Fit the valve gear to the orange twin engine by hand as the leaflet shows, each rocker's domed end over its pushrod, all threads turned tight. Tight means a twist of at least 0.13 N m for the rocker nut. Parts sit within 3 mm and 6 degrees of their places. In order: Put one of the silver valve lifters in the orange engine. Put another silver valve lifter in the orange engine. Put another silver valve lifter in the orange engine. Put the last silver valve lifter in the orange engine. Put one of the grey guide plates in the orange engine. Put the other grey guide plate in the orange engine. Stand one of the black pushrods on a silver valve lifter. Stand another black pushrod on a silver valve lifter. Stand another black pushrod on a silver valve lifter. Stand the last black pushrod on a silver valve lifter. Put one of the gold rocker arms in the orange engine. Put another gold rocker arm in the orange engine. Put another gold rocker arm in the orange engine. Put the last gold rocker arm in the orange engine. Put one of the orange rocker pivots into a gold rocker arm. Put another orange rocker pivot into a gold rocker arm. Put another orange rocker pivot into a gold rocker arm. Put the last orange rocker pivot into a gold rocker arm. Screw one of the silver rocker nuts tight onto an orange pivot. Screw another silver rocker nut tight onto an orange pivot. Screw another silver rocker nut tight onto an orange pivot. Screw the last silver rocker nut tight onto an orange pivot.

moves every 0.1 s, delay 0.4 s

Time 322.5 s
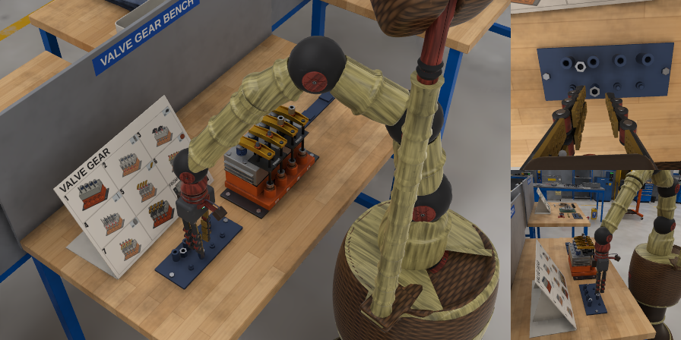C547 R457844512501600500558500581029e526695504

hold
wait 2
R502498501
hold
hold
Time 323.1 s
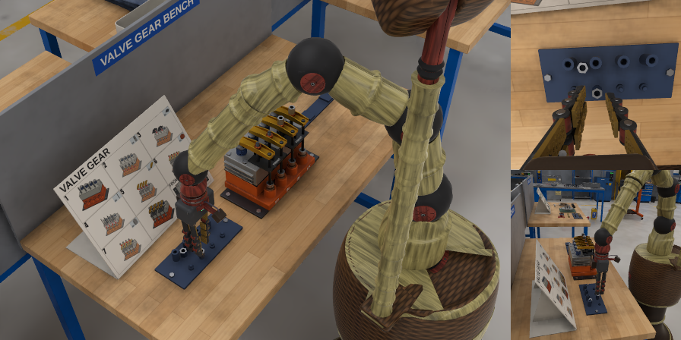C547 R456845512500600500558500581029e525696503

hold
R501504500500499500500
R501510501
R501515501
R501515501
R502513500
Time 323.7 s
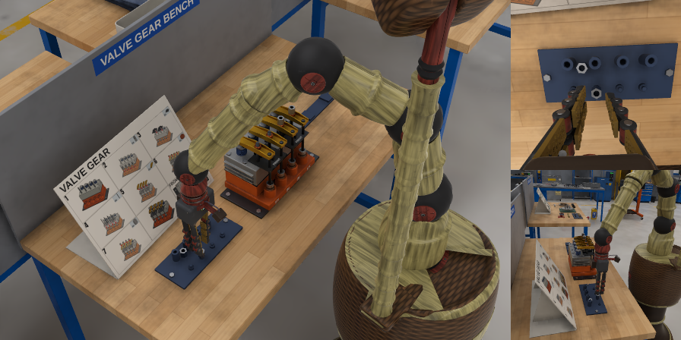C547 R456845512500600500558500581029e526696504

R502510500
R502505500
R501501500
hold
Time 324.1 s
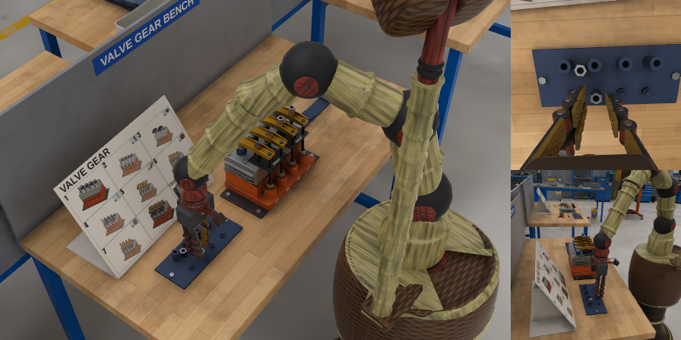C547 R456850513500600500557500582029e522699504

hold
R501498500500499500480
hold
R501498500500500500500
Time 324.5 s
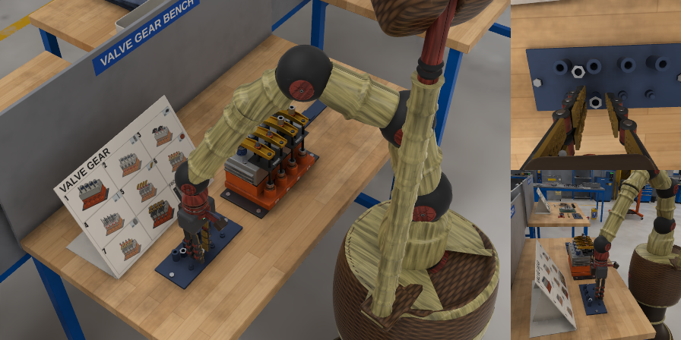C547 R456854513500600500557500582029e521701504

hold
hold
hold
hold
hold
